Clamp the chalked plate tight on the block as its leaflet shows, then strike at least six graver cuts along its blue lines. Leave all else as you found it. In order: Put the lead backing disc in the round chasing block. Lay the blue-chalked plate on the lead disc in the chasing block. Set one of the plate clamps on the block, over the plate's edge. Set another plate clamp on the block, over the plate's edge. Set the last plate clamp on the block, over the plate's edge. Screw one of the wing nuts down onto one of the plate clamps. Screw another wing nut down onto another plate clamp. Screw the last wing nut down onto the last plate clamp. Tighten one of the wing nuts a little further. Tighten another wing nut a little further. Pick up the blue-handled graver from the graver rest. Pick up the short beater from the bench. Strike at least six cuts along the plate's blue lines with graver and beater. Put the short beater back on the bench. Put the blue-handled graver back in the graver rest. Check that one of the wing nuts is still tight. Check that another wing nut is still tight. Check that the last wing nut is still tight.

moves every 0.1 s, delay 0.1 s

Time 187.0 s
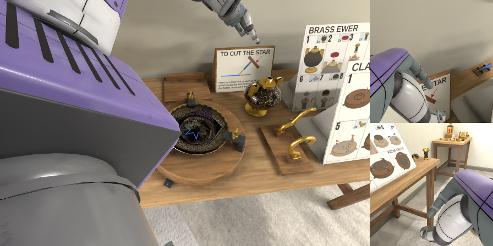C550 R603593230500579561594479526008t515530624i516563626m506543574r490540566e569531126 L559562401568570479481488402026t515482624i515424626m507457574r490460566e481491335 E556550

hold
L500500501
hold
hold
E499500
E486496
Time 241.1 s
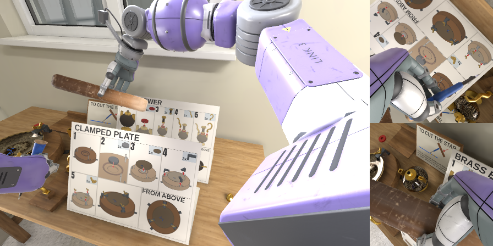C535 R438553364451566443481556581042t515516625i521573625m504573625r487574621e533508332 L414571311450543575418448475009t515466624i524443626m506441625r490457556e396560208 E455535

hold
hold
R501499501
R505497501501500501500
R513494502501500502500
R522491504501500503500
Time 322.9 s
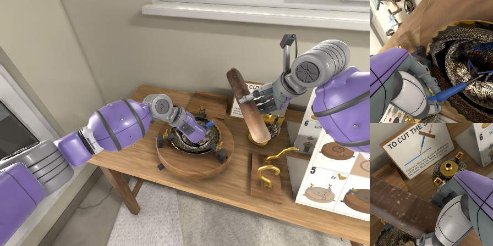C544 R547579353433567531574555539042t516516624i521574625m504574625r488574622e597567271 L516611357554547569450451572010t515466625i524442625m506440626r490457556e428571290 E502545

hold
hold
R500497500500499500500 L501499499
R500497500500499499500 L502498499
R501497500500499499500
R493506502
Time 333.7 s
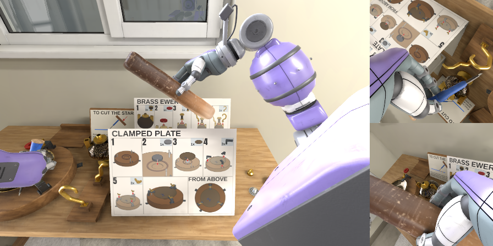C535 R492543350436554445455532583042t516516624i521574625m504574625r488574622e575562318 L411571315451543576418448476010t515466625i523442625m507441625r490457556e392558209 E455535

B482463523
B483464523
Lt501478492i500506498 B483465522
B483465522
B484467521
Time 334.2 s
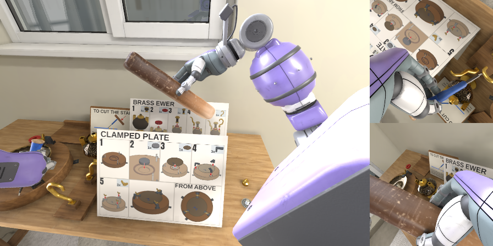C535 R492544350436554445455532583042t516517624i521574625m504574625r488574622e575562318 L411571314451543576418448476009t515466625i524442625m507441625r490457556e393558209 E455535

B484467521
B485469519
B485471519
B486472518
B487473517
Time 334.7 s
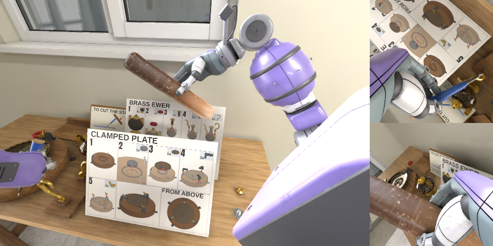C535 R492543350436554445455532583042t516517624i521574625m504574625r488574622e575562318 L411571314451543576418448476009t515466625i525442625m507441625r490457556e393558209 E455535

B488474516
B488476515
B489478514
B490480513
B491481512
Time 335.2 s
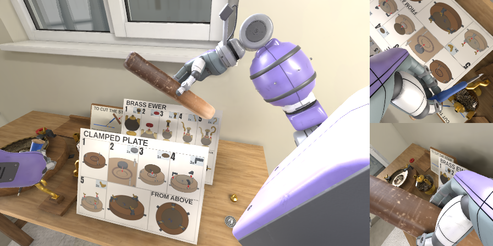C535 R492543350436554445455532583042t516516624i521574625m504574625r488574622e575562319 L411571314451543576418448476009t515466625i525442625m507441625r490457556e393558208 E455535

B491483511
B492485509
B493487508
B494489507
B495490507
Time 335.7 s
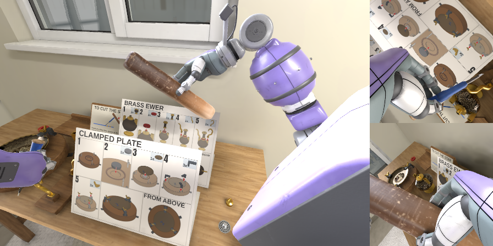C535 R492543350436554445455532583042t516516624i521574625m504574625r488574622e575562319 L411571314451543576418448476009t515466625i525442625m507441625r490457556e393558209 E455535

B496492505
B498494504
B499496502
hold
hold
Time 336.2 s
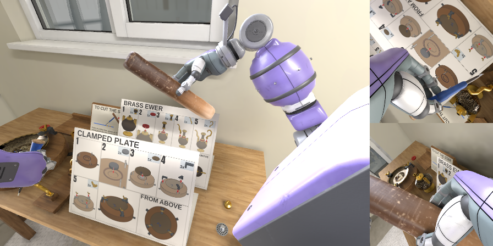C535 R492543350436554445455532583042t516517624i521574625m504574625r488574622e576562319 L411571314451543576418448476009t515466625i525442625m507441625r490457556e394558208 E455535

hold
R500501500 L500502499
R500509501499500499500e503504500 L500510500499500499500e500513502
R499516501e504509501 L500518500t502477491i499505498e499525505
R500516500e503514502 L500518500e497528505
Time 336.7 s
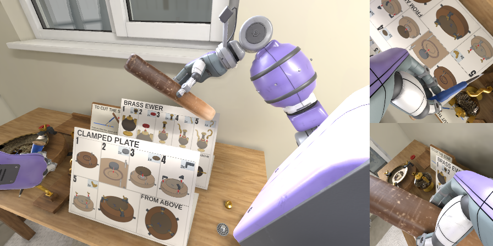C535 R493545349437554444455533583042t516517624i521574625m504574625r488574622e577561318 L412573314451544575417449476009t515466625i525442625m507441625r490457556e395558208 E455535

R501506499501500501500e503510502 L500505500501500501500e497518504
R502499498e502503500 L500498499501500501500e499508503
R501496499e501499500 L500496500501500501500
Re500499500 L500499500
hold
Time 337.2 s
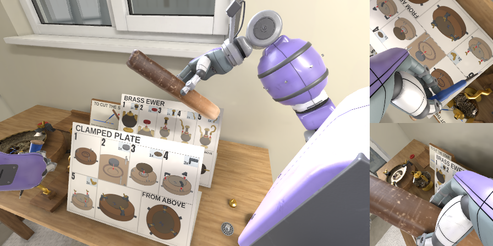C535 R495542347436554445455532583042t516516624i521574625m504574625r488574622e580560317 L414570312451543576418448476009t516465625i525441625m507440625r490457556e396561208 E455535

hold
R511502498
R523506497
R533510496502498500500
R539511494504496499500
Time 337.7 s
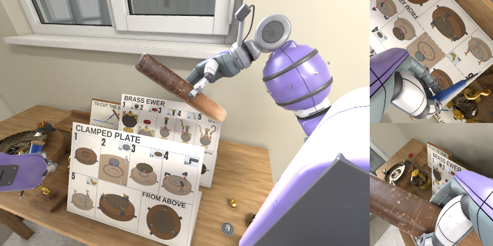C535 R501544346436554445455532583042t516517624i521574625m504574625r488574622e580564315 L414570312451543576418448476009t516465625i525441625m507440625r490457556e396561208 E455535

R544513493507492497500e509514483
R545513493511488496500e519502481
R545513494513486496500e524495479
R544514494513486495500e524493479
R542517495513486495500e522493479
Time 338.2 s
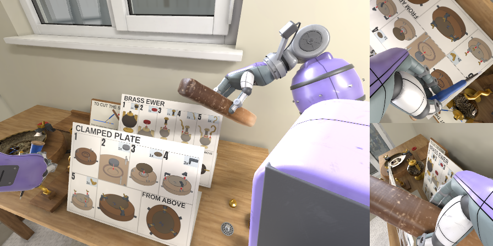C535 R525552343449566445442520579042t516516624i521574625m504574625r488574622e587570305 L414570312451543576418448476009t516465625i525441625m507440625r490457556e396561208 E455535

R541522497513486495500e522493477
R537527500513486496500e521491477
R533532503513486496500e515495480
R527535505512486496500e510497484
R524539507513486495500e508498486
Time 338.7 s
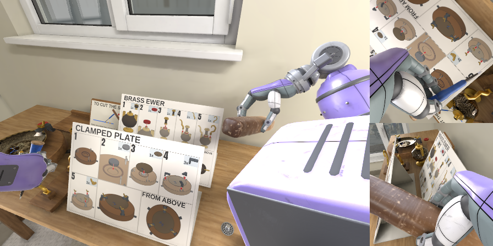C535 R546567343467582453424507565042t516516624i521573625m504574625r488574622e597567293 L414570312451543576418448476009t516465625i525441625m507440625r490457556e396561208 E455535

R520541509513486495500e504502490
R517540510513487496500e500506494
R513542513513487496500
R510541516513487495500
R506541519513486495500 Lt500478492m498513494
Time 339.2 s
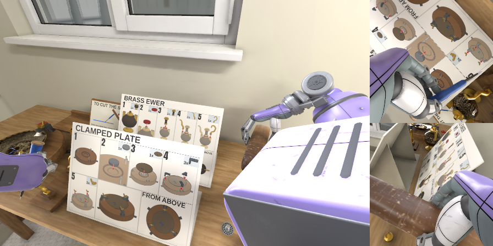C535 R556591349485593468411501545042t516516624i521573625m504574625r488574622e599568288 L414570312451543576418448476009t516465625i525441625m507440625r490457556e396561208 E455535

R503540521512487496500
R500543525509492498500
R499542526504497499500
R499541522
R498537516
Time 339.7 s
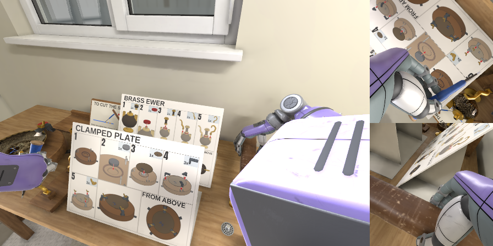C535 R557614362493598480405500530042t516516624i521573625m504574625r488574622e594570295 L414570312451543576418448476009t516465625i525441625m506440625r490457556e396561208 E455535

R498531510
R499522505
R499511502
hold
hold
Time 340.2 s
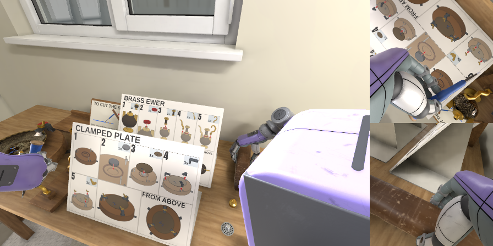C535 R557627366493598480405500531042t516516624i521574625m504574625r488574622e589573299 L414570312451543576418448476009t516465625i525441625m506440625r490457556e396561208 E455535

hold
R500504500
R500510500499500500500
R500513499
R500511500
R500510500
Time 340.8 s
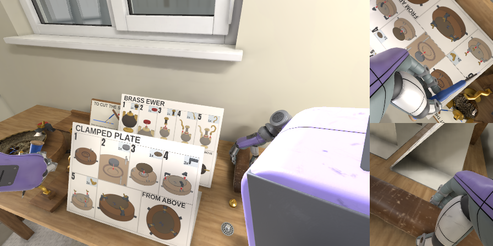C535 R557631366493598479405500531042t516516624i521573625m504574625r488574622e587574300 L414570312451543576418448476009t516465625i525441625m506440625r490457556e396561208 E455535

R500506500
R500503500
hold
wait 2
R500501500t501522496i500487497m500493498r500497499 Lt499481493m499511495
Rt500501500i500499500m500499500r500499500 Lt499483494i499505499m499510496
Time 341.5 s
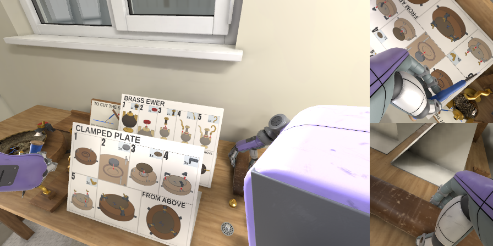C535 R557634366493598479405500531042t516516624i521573625m504574625r488574622e586576300 L414570312451543576418448476009t516465625i525441625m506440625r490457556e396561208 E455535

Rt500499500i500501500m500501500r500501500 Lt499484494i499504499m499509496
Rt500500499i500502500m500502500r500503500 Lt499485495
Rt500500499i500503500m500503500r500503500 Lt500486495
Rt500499500i500503500m500503500r500503500
Rt499494500i500508500m500508500r500508500 Lt500487496m500509496
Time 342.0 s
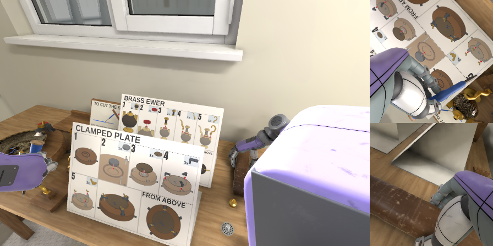C535 R557635366493598479405500531048t516513624i521576625m504576625r488576621e586576300 L414570312451543576418448476010t515465625i525441626m505440626r490457556e396561208 E455535

Rt499490500i500512500m500512500r500513500
Rt499493500r500510500
Rt500497500
hold
Rt500501500
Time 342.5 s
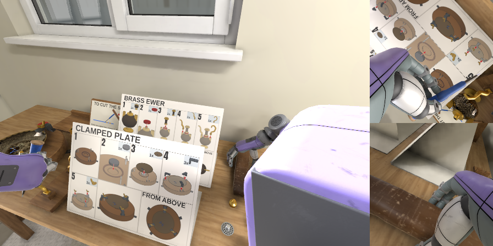C535 R557635366493598479405500531069t515504624i521588625m504588625r488589621e586576300 L414570312451543576418448476010t515465625i525441625m506440626r490457556e396561208 E455535

R500495500 L503498502
R500487500 L510493505
R500477500 L517487509499502499500
R500469500 L523481512498506497500
R500462497e513485497 L527478514496509494500
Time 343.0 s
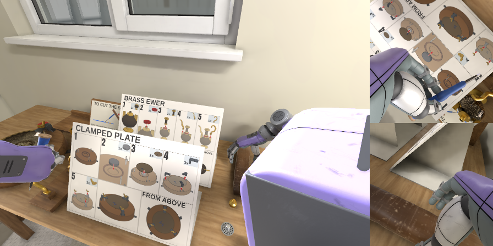C535 R557627366493598479405500531069t515505624i521588625m504589625r488589621e588574300 L419566315453545576417449479010t515465625i525441625m506440626r490457556e397560212 E455535

R500457493 L531475516495512492500
R501455487501499502500 L534475518495514492500
R502457479503498504500 L536478519494514492500
R502459472504498504500 L538482521494514492500
R503462469504498504500 L539488521495514492500
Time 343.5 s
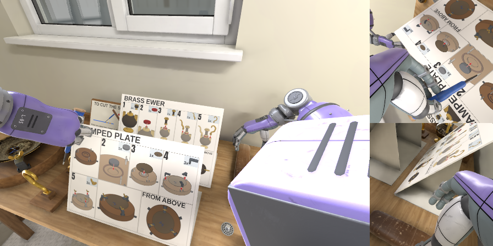C535 R557604359491598483404496529069t515505624i521588625m504589625r488589621e595569294 L438554324479558579408461504010t515465625i525441625m506440626r490457556e402551229 E455535

R503464469504498505500 L537492519495512493500
R502465469504497505500 L533495518496510494500
R502468472504497504500 L528497515498507496500
R501473477503498504500 L522498511499503498500
R501483484501499503500 L513498507
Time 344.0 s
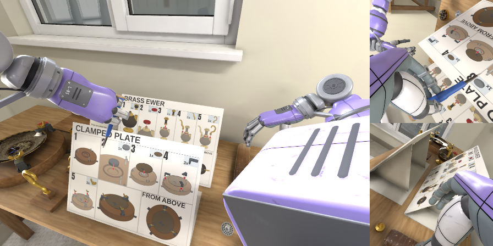C535 R558586344484598491404487524069t515505624i521588625m504589625r488589621e599573281 L457551334500564577407472524010t515465625i525441625m506440626r490457556e413546245 E455535

R500492492 L506499503
L501500501
hold
hold
Ri500501500m500499500
Rt500496501i498505501m500487496r500493499
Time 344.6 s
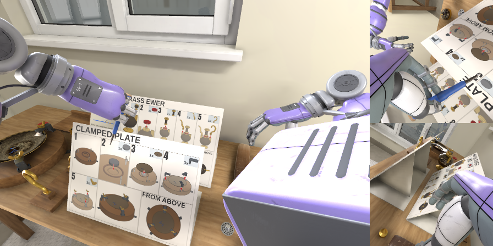C535 R558582340482598491404485524069t515505624i521588625m504589625r488589621e599574279 L459551335500564576407472524010t515465625i525441625m506440626r490457556e415546247 E455535

Rt500490500i496511500m501465480r500475491
Rt500486499i495514498m501461462r501457470
Rt500488498i496511497m501473460r502463454
Ri498506498r502480458
Rm501497490
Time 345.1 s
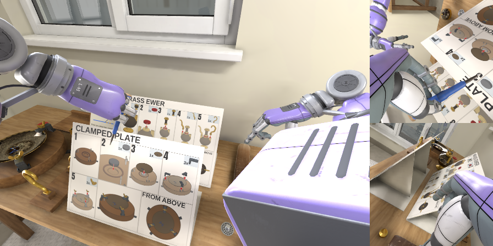C535 R558582340482598491404485524069t515491624i516604624m505546588r489545590e599574279 L459551335500564576407472524010t515465625i525441625m506440626r490457556e415546247 E455535

Rm501499494r501499491
Rt500499500r500500497
R498497500t500509502i499489502m500500497
R492489499t500515502i499484502
R484479497501500501500t500515501i500484501
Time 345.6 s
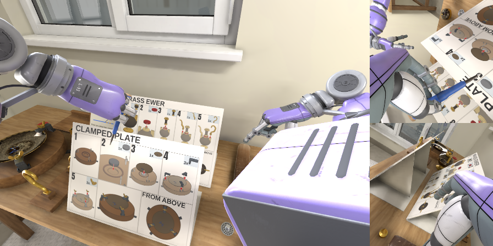C535 R558582340482598491404485524068t515490623i515603624m506543575r490540566e599574279 L459551335500564576407472524010t515465625i525441625m506440626r490457556e415546247 E455535

R477471496503499502500t500510500i500488500
R473465495504498503500t500509499i500488500
R471463494505498504500t500512500i500487500
R469462494505498505500t500512500i500494500
R467462495505497505500t500510500i500495500
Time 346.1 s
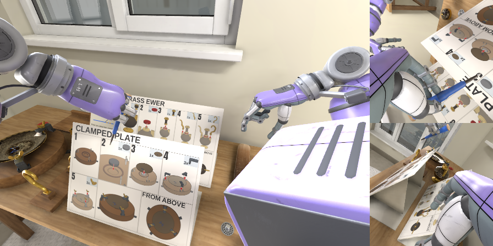C535 R545566338479598497404480521035t515511624i515579625m506543575r490540566e599570286 L459551335500564576407472524010t515465625i525441625m506440626r490457556e415546247 E455535

R466464496505497505500t500500499i500496500m500500499e498484521
R462467497505498506500t500498500i500499500e498481521
R460470498505498506500t500502500i500499500
R458474499505497505500i500496500r500500499
R455476500505497505500t500501500i500499500m500500501r500501500
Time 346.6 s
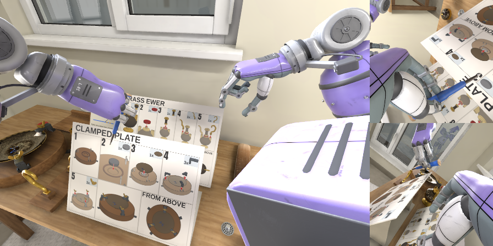C535 R526547337470595505406470514027t515517624i515574625m506543574r490540566e598561297 L459551335500565576407472524010t515465625i525441625m506440626r490457556e415545247 E455535

R454480501505498505500t500501500r500501500 Lt499487496i498505498
R454482502505498505500t500501500r500500501
R454483502505498505500
R452483502505498505500
R451483503
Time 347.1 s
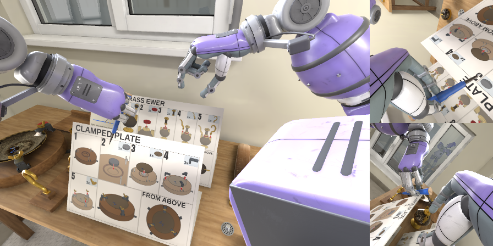C535 R501535337463592511408462506023t515520624i515573625m506543574r490540566e593546309 L459550335500564576407472524010t514466625i523442625m506440626r490457556e415545247 E455535

R452483504
R452485504
R455492504
R465508505
R475520506
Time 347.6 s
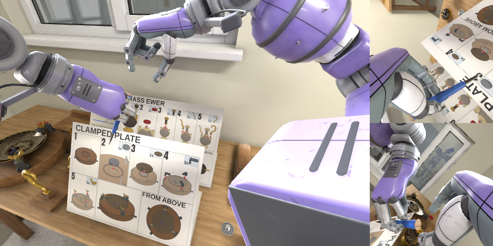C535 R475527339460591513409460504023t515520624i515573625m506543574r490540567e582523320 L459550335500564576407472524010t514466625i523442625m506440626r490457556e415545247 E455535

R485523505
R492518503
R497509502
R499503501
hold
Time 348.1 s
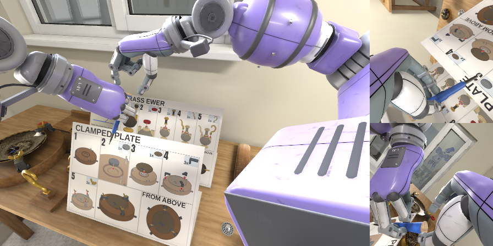C535 R467536340460591513409459504023t515520624i515573625m506543574r490540567e579520322 L459550335500564576407472524010t514466625i523442625m506440626r490457556e415545247 E455535

hold
R497505500502500499500
R494510500504501498500
R492512500504501498500
R493512500504500498500
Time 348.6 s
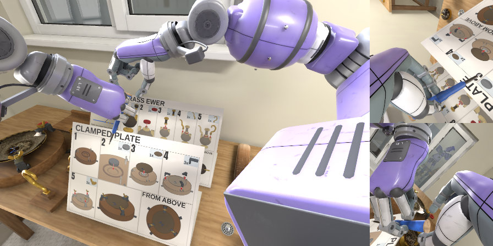C535 R465539341462591517408461504023t515520624i515573625m506543574r490540567e578520323 L459550335500564576407472524010t514466625i523442625m506440626r490457556e415545247 E455535

R495511501
R496509502
R498505501
hold
hold
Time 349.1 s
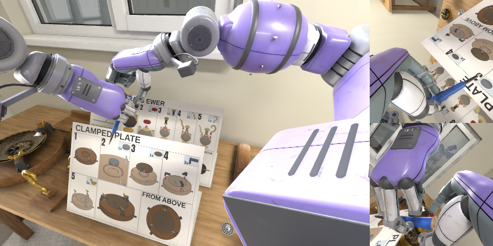C535 R463543341463591519408462502023t515520624i515573625m506543574r490540567e576518324 L459550335500564576407472524010t514466625i523442625m506440626r490457556e415545247 E455535

hold
Rt500505500i500495500
hold
Rt500505500i500495500
Rt500504500i500495500
Rt500504500i500495500
Rt500504500i500495500
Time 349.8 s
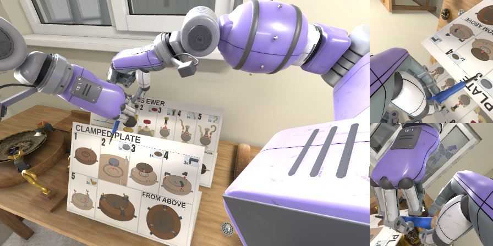C535 R463543341463591519408462502014t515526624i515568626m506543574r490540567e576519324 L459550335500564576407472524010t514466625i523442625m506440626r490457556e415545247 E455535

Rt499504500i500494500
Rt499504500i500494500
Rt500504499i500495499r500500499
Rt501512496i502488495m500500497r500500497
Rt502521493i503480492
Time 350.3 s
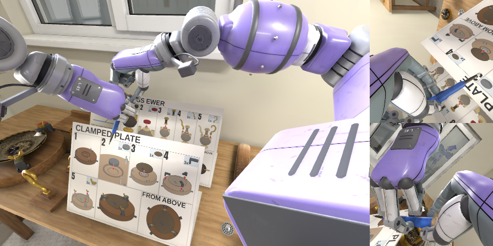C535 R463543341463591519408462502009t515529625i515562626m506543575r490540566e576519324 L459551335500564576407472524010t514466625i523442625m506440626r490457556e415545247 E455535

Rt503523492i504479491m500500497r500500497
Ri504479492m500500497r500500497 Lt501487496i500504499
Rm500500497r500500497
Ri503478491m500500497r500500497
Rm500500497r500500497
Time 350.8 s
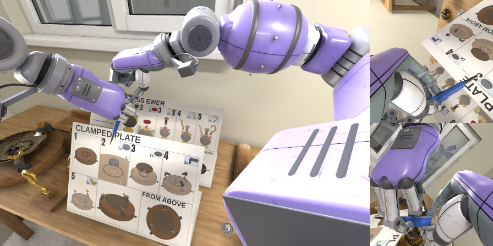C535 R463543341463591519408462502007t516531624i517561625m506544570r490540561e576519324 L459550335500564576407472524010t514466625i524441625m506440626r490457556e415545247 E455535

hold
Rm500500497r500501497
hold
Rm500500497 Lt500493498i499502499m500505498
Rm500501498r500501499 Lt501500500i500501500m500501500
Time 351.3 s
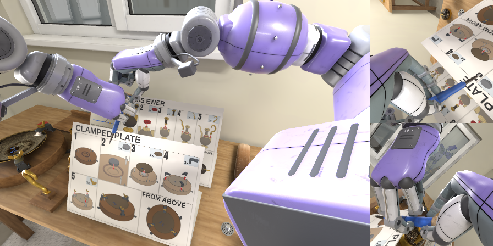C535 R463543341463591519408462502007t516531624i515561625m506544565r490541557e576519324 L459550335500564576407472524010t514466625i524442625m506440626r490457556e415545247 E455535

Lt500501500i500499500m500499500
Lt500501500i500498500m500498500
Lt500502500i500497500m500498500
R500500500 Lt500502500i500497500m500497500
Lt500508499i500492500m500492499r500501504
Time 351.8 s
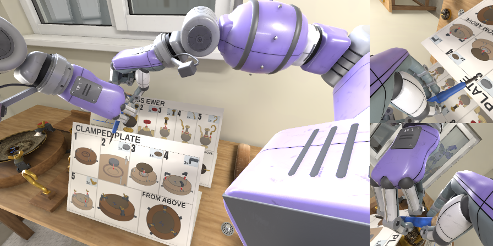C535 R463543341463591519408462502007t516531624i515561625m506545563r490542556e576519324 L459550335500564576407472524015t514469625i524439625m506438626r490457556e415545247 E455535

Lt500508499i500491500m500492499r500502506
Lr500502507
Lr500501505
Lt501501500r500501503
Lr500500502
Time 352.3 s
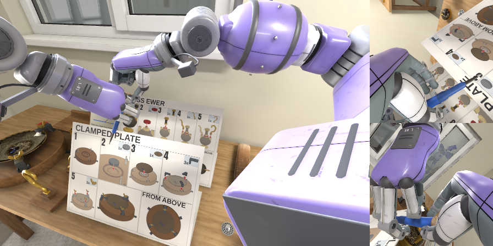C535 R463543341463591519408462502007t516531624i515561625m506545563r490542556e576519324 L459550335500564576407472524032t514477624i524430625m506429625r490460565e415545247 E455535

L500498497
L500494492r500500501
L500490488
L500487485
L500486484
L500487484
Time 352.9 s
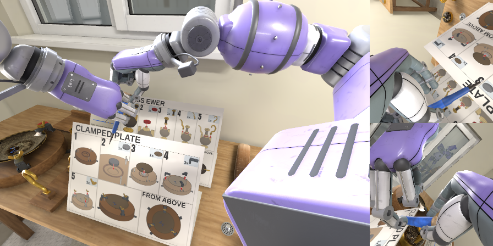C535 R463543341463591519408462502007t516531624i515561625m506545563r490542556e576519324 L459547330500564577407472524033t515477624i524430625m506429625r490460566e413545245 E455535

L500490488
hold
hold
hold
hold
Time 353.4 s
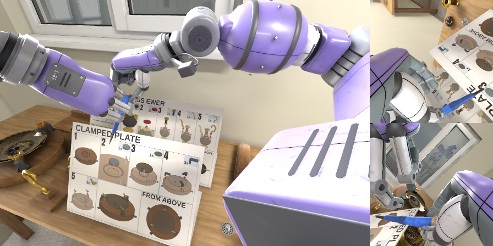C535 R463543341463591519408462502007t516531624i515561625m506545563r490542556e576519324 L459542325500564577407472524033t515477624i524430625m506429625r490460566e411543243 E455535

R508497499 L492497494
R518494498 L484494487
R528491496 L477491481499499500500e485496482
R534489495 L474489478498497499500
R539487496 L475489479496492498500
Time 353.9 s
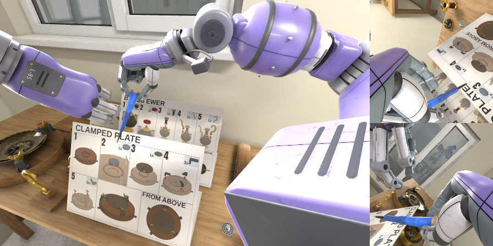C535 R470541341463591519408462503007t516531624i515561625m506545563r490542556e581524321 L453540320500565576407472524033t515477624i524430625m506429625r490460566e407543239 E455535

R544486495499501500500 L479492483493487496500
R546485495498502500500 L481492485492485495500
R545486495497504501500e514528483 L481493485492485494500
R544488496495507503500 L479494485492484493500
R542491497493510504500 L478495486493484493500
